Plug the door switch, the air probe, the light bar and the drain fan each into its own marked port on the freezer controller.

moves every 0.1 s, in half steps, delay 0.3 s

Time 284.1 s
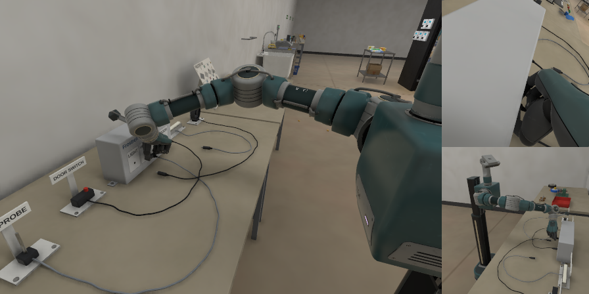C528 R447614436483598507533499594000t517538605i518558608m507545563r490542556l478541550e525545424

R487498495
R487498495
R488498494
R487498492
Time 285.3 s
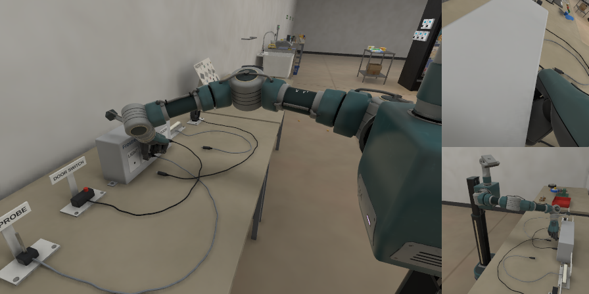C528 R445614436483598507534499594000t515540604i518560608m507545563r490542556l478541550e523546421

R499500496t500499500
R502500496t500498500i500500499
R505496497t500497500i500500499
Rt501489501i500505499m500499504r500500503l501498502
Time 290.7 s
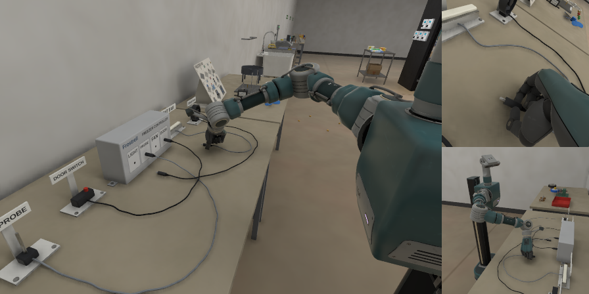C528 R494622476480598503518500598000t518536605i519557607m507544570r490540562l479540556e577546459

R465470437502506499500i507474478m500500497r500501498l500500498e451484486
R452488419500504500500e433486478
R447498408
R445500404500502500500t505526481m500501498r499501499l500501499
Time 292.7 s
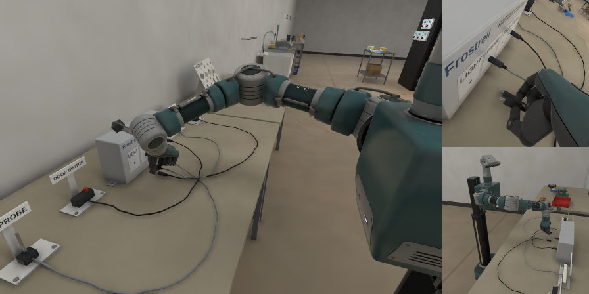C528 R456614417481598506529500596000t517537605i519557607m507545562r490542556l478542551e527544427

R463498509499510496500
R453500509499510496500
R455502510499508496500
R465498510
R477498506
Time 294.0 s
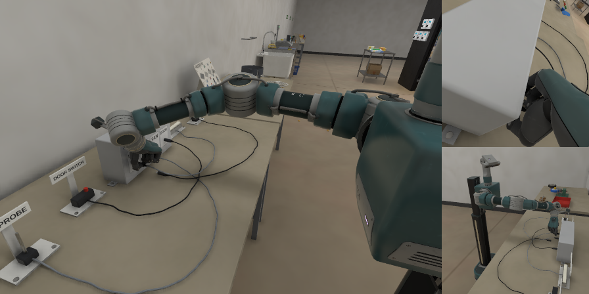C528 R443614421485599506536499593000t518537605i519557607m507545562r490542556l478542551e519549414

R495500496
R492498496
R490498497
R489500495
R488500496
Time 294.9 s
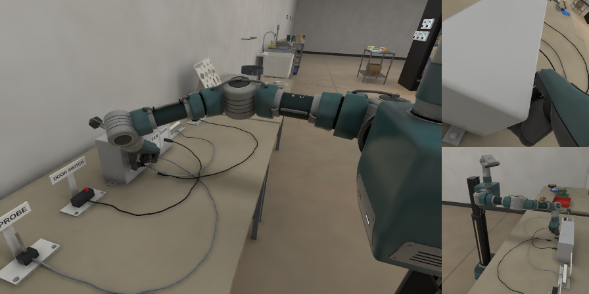C528 R441614421485599507536499593000t517537605i518558607m507545562r490542556l478542551e518550412

Rt506524482i507472479
hold
hold
R492498496t503513492i503483491
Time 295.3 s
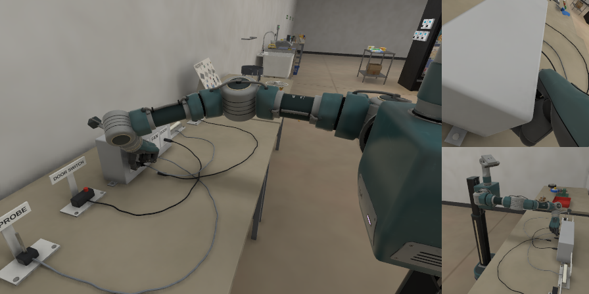C528 R440614421485599507536499593000t516539604i518559607m507545562r490542556l478542551e517550410

R496498498t500499500i500499500
R499500498i500501500e501492502
R499500498t500498500
Ri500500499
R507498495t500497501i500500499
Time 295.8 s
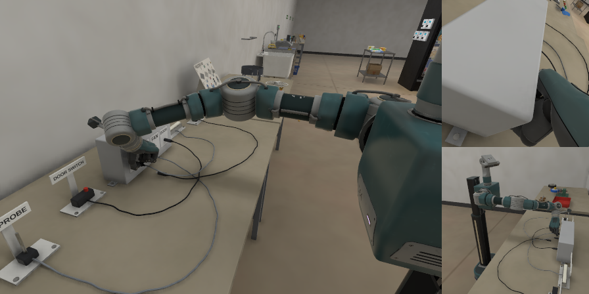C528 R440614421484599507536499593000t515538604i519560608m507545562r490543556l478542551e517550411

Rt501492501i499505499m500499504r500498503l501498502
R505494497t501492501i499506499m500499506r500499503l500499503
R511478495501498502500t502494501m499500507r500498506l501498506
R523464494501496504500t501497501i500501500m499500506r500500504l500499504
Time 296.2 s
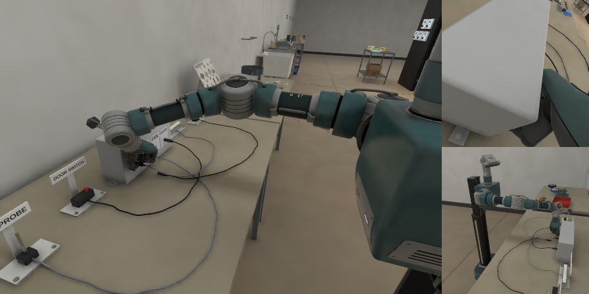C528 R439614421484599506535499594003t515536604i518563608m507545562r490543556l478542551e517549411

R542464500502494506500m500500506r500499503
R559480507501494504500i500498501r500500502l500500502
R574498514r500500502e545480564
R580512517500498500500m500500501r500500502
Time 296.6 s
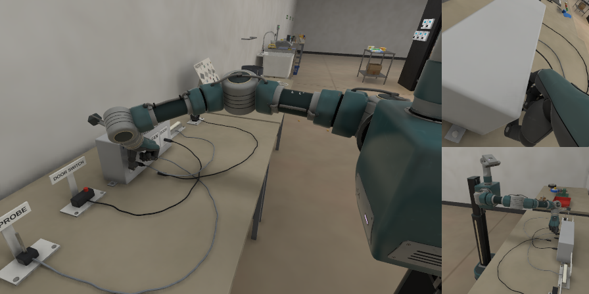C528 R442611420483598507534500594013t517528606i517568607m506544570r490541562l479540556e520546415

R570514512r500500502l500500501
R550510509500498500500
R527506503r500499501
Rl501499501
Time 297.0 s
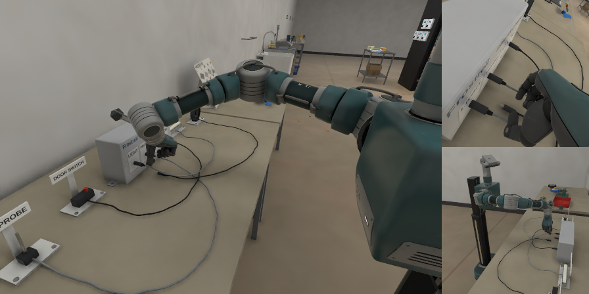C528 R456610423481598506531500595013t517528606i517566608m507544574r490541564l478540558e530541429

hold
hold
hold
R488512496
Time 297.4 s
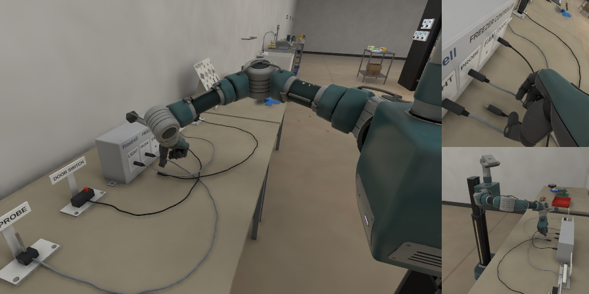C528 R463611425480598506530500595012t517528606i517566608m506544574r490540566l478540559e534541434

R477528495502504499500
R477542495
R487548495500502500500
R498544501e493522493
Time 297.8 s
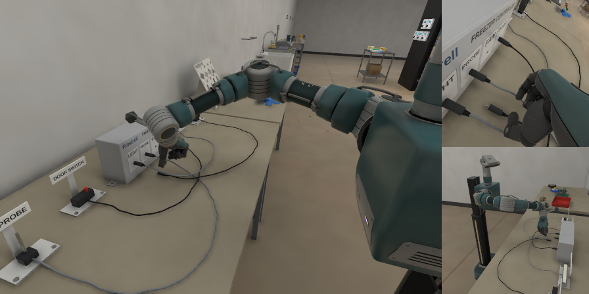C528 R462612424481598506530500595012t517528606i517566608m506544574r490540566l479539559e533542434

R503536505t501499500e494516495
R505528507
R505522504t501499501
R504512502t500500501i500500499
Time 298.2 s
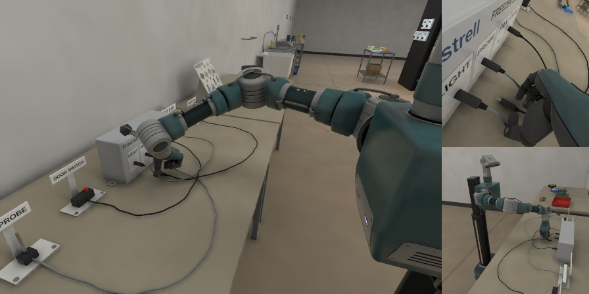C528 R458622424481598507532500595012t517528606i517566608m506544574r490540566l479539559e529547430

hold
R502502499
Rt498500500i500501500
hold
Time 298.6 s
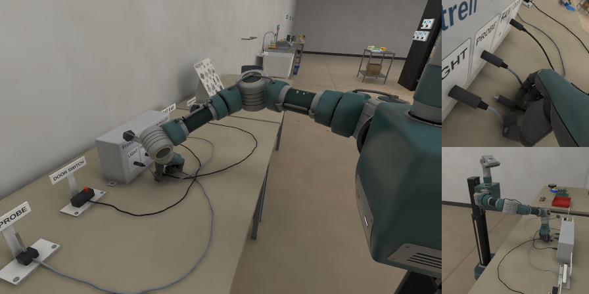C528 R459626425481598506532500595013t519527607i517566608m506544574r490540566l479539559e530549430

R493502500
R487502502
R488500501
hold
Ri500500501
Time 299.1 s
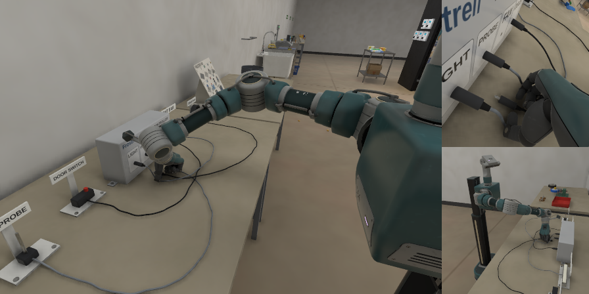C528 R458626426481598506532500595013t517527606i517567607m506544574r490540566l479539559e529550430

hold
Rt501503500i500498500
Rt501505500i500495500
hold
Ri501495500
Ri501495500
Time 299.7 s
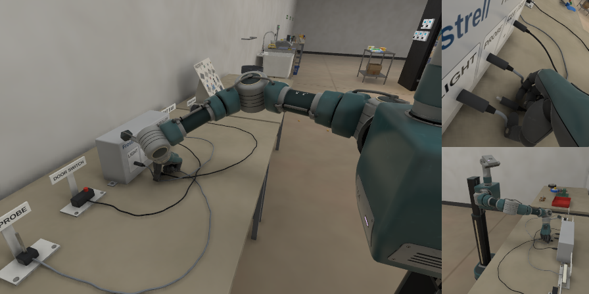C528 R457626426481598506532500595013t516528606i517567608m506544574r490540566l479539559e529550429

Ri501495500
Rt500502500i500495500
Rt500503500i500495500
Rt501501500i500499500
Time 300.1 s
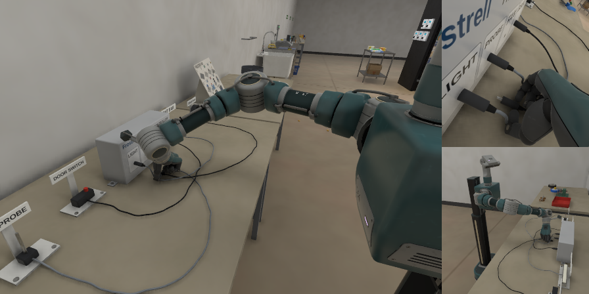C528 R457626426481598506532500595006t517532606i518561608m506544574r490540566l479539559e528550429

Rt502511494i502489493m500500498r500501499l500500499
Rt503523486i505479485m500500497r500500497l500500497
Rt505530479i507474478m500500497l501500497
R500496497m500500497r500500497
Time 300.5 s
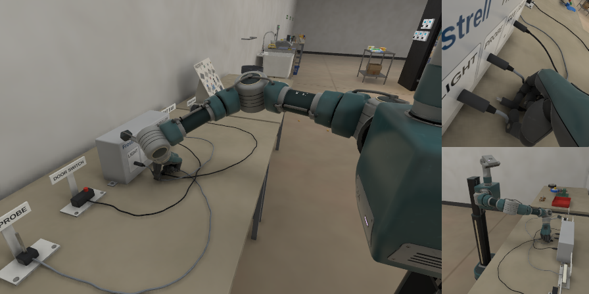C528 R457626426481598507532500595003t517533607i518557608m506544574r490540566l479539559e528550429

R500478497t504527481i506475480m500500497r500500497l501501497
R500454497t503523485i505478484m500500497
R502430499500498500500t503519488i505480487m500500497r500500497
R503418500t502516491i503483490m500500497r500500497l500500498e510456508
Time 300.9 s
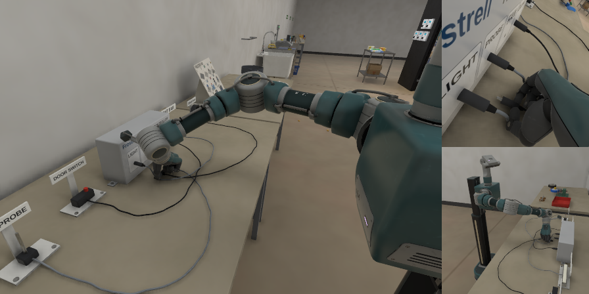C528 R457626426481598507532500595000t518536605i519556607m507544571r490540563l479539557e528550429

R510424515t503517490i504482489m500500497l500500498
R520440535500498500500t503520488i505480486m500500497r500501497l500500498
R531468561t502516491i503483489m500500497l500501498
R537490577500498500500t502514492i503485491
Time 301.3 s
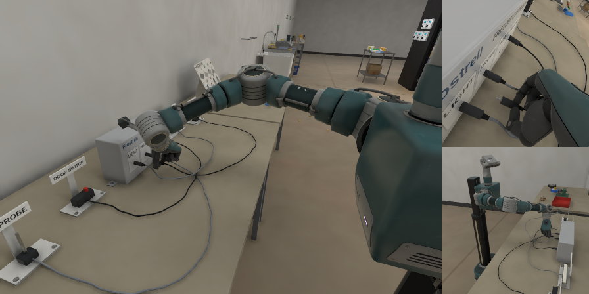C528 R457614426481598506531500595000t517536606i519556608m507544567r491540559l479540554e530544431

R536512575m500501498r499501499e542502539
R528526561l500501500
R514536537
R503538515r500502499
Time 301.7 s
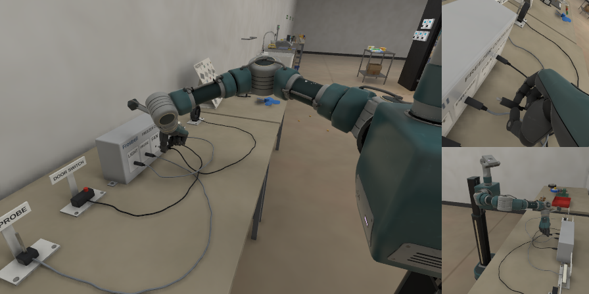C528 R462606438481598506530500595000t517535606i519556608m507544563r491541557l479541551e539539439

R498524501
hold
hold
hold
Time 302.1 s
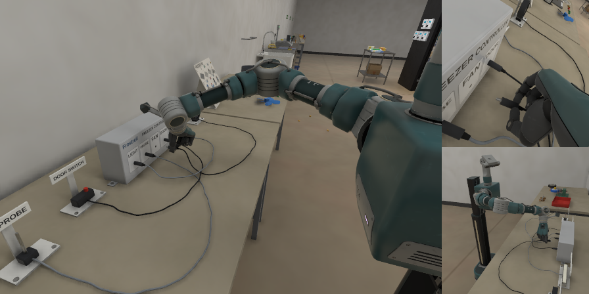C528 R466613447481598505530500595000t517535606i519556608m507545562r490542556l478542551e543542443

R488498501500506497500
R473498504499512496500
R463498507498516494500
R461498508498516494500
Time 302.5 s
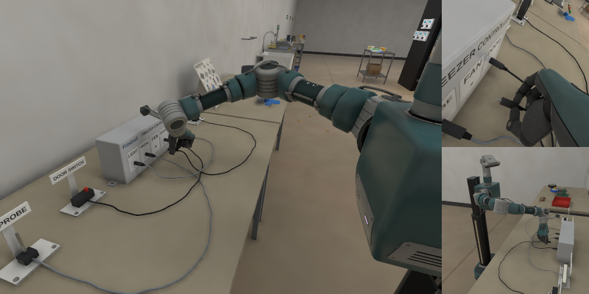C528 R466614447481598506530500595000t517535606i519556608m507545562r490543556l478542551e543543443

R467498506
R478498503
R488498504500500500500
R491498501
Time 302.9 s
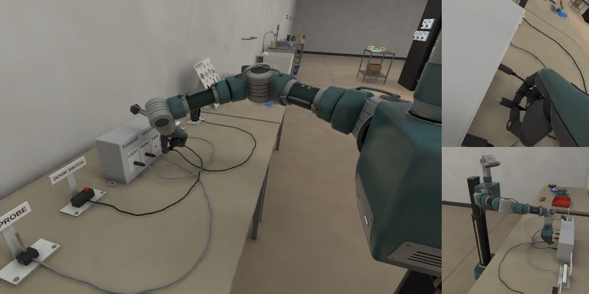C528 R459614449486599506539500592000t517535606i519556608m507545562r490543556l478542551e535545436

R493498500
R493498497
hold
R498498497t503517490i503482488
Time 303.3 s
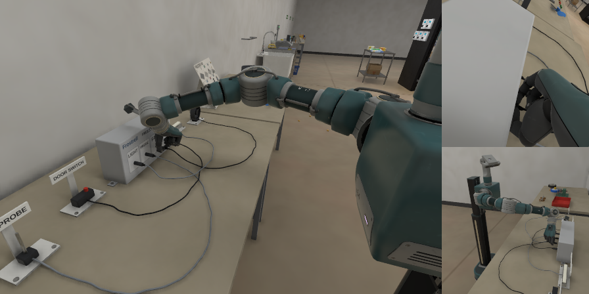C528 R455614451487599506540500592000t517535606i519556608m507545562r490543556l478542551e531546432

Rt504520488i504479486
Rt504523485i505477483
Rt505527481i506474479
R496498498t506529478i507473476
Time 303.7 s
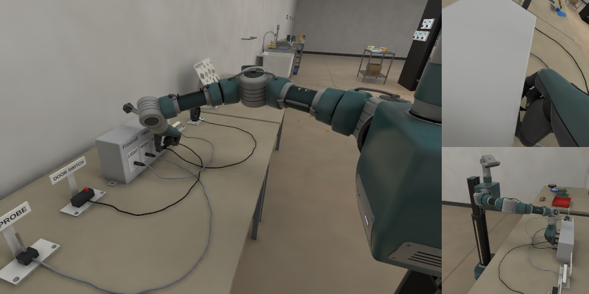C528 R454614451487599506541500591000t517536606i519556608m507545562r490543556l478542551e531547431

R493500497
R492500496
R490498497
R489498498
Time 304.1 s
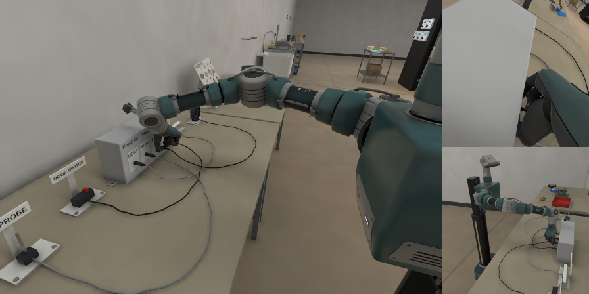C528 R454614451487599506540500591000t517536606i519556608m507545562r490543556l478542551e530547431

R489498498
R488498496
R488498496t506527480
R488498496
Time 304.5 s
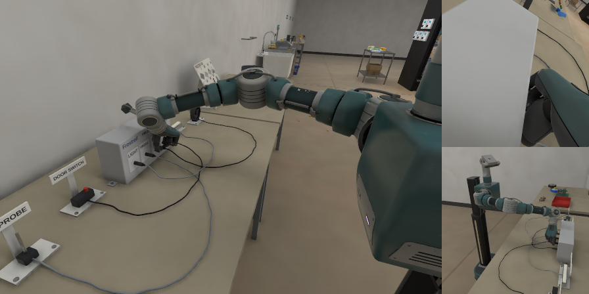C528 R453614451487599506541500591000t517537605i518557608m507545562r490543556l478542551e529548430

R488498496
hold
hold
R493498497t504514492i504482490
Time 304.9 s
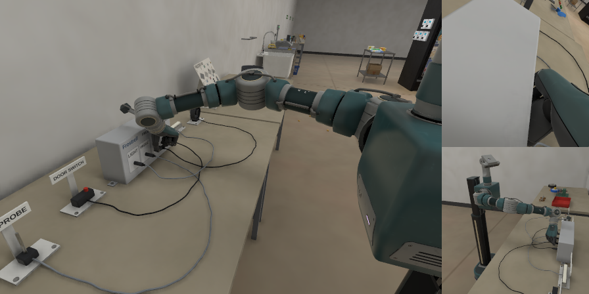C528 R452614451487599507541499591000t516538605i518558608m507545562r490543556l478542551e528548428

R496498498t500499500i500499500e499492498
R499498498t500499500i500501500
R500498497t500499500
Rt501498500i500500499
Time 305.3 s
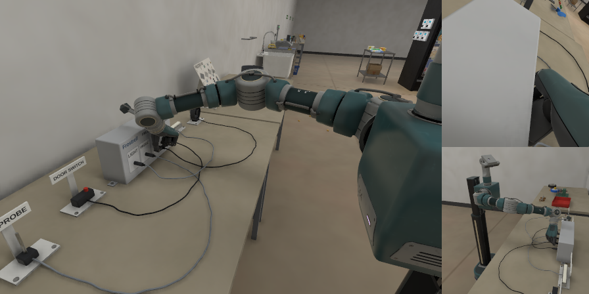C528 R452614451487599507541499591000t516538605i518558608m507545562r490543556l478542551e528548428

Rt501497500i500501499
Rt501490501i499506499m500499504r500498504l500500502
R503494498t501490502i499509498m500499506r500499503l500499503
R508484497502496506500r500498507l501497504
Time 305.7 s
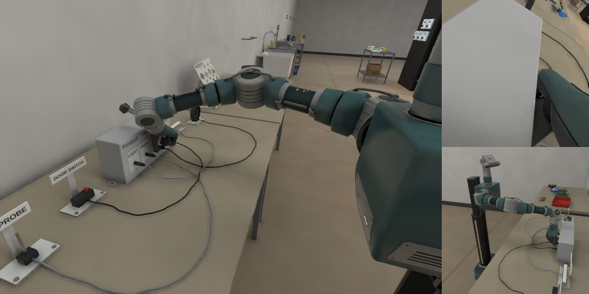C528 R451614451486599506540500592002t515536605i518561609m507545562r490543556l478542551e528547429

R514470495505490511500t501497500i500503500m500500506r500499504l501498505
R525458490506486515500i500499501m500500506l500500503
R534454479506484515500r500500502l500500503
R551460454504488512500i500499500m500500503r500500502
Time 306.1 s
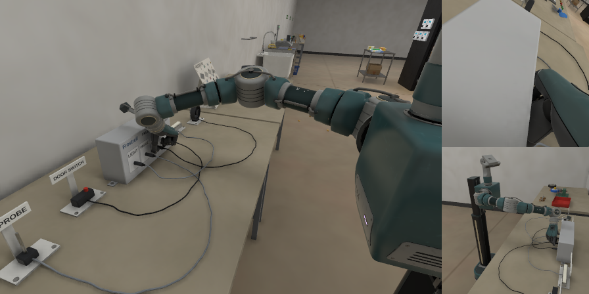C528 R451613451485599507539500592015t517526607i517569607m507544567r490541559l478540554e530546430

R565470432502494506500e540472528
R574476418r500500502l500500501e531476520
R577480414e521482512
R575482415r500500502e516486508
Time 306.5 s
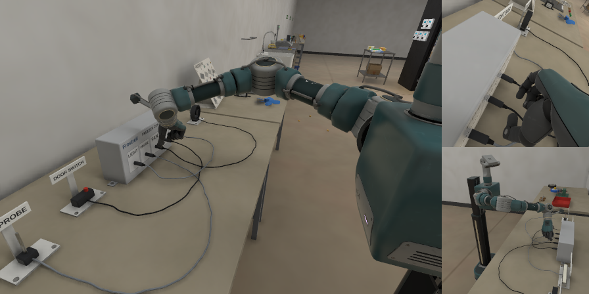C528 R457605448475596508531500595016t517525606i517569608m507544573r490541563l478539558e540539440

R571484420e511488505
R558486437
R541490454
R520496476
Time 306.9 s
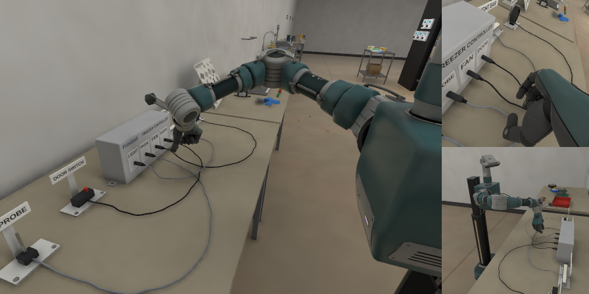C528 R474600429473596508529500596016t517525606i517569608m507544574r490540565l478539559e546534443

hold
R502500496
hold
hold
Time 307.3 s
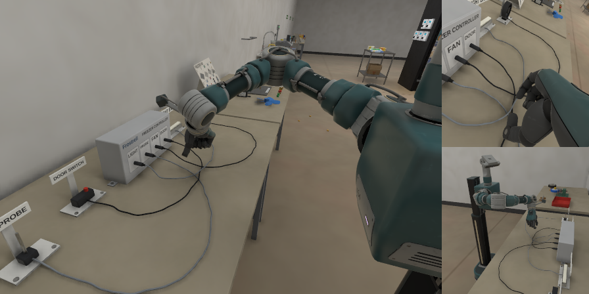C528 R483598420473596508529500596016t517525606i517569608m507544574r490540566l478539559e547533444

hold
hold
hold
hold
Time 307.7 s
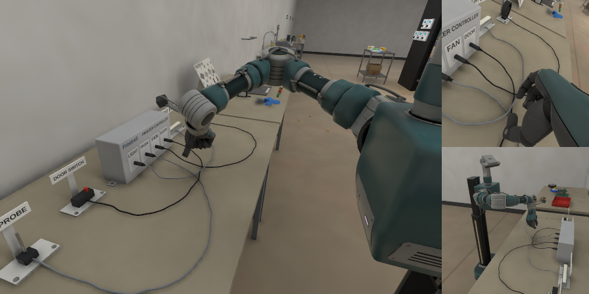C528 R483598419474596508529500596016t517525606i517569608m507544574r490540566l478539559e547533443

hold
hold
hold
hold
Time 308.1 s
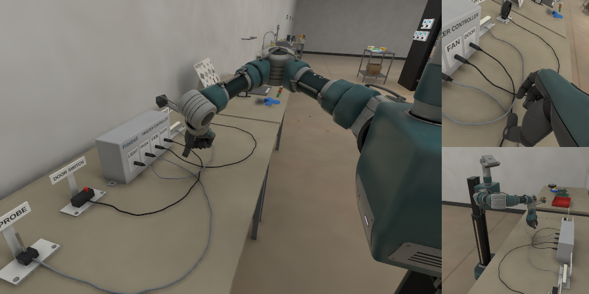C528 R483598419474596508529500596016t517525606i517569608m507544574r490540566l478539559e547533443

done
